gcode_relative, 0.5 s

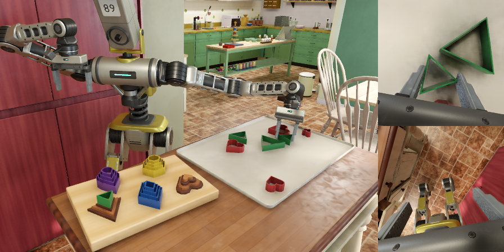R 324 -106 252, 0 0 -100, 0 -100 0, 110. L 134 698 30, 41 -14 -90, -32 -95 0, 55. Base. Camera 1269 465 546, -91 -14 -40, -15 99 1

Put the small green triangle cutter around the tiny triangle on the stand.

T2 G91 G1 X47.4 Y-46.0 Z49.4 A0.2 B0.0 C2.4 S50.9
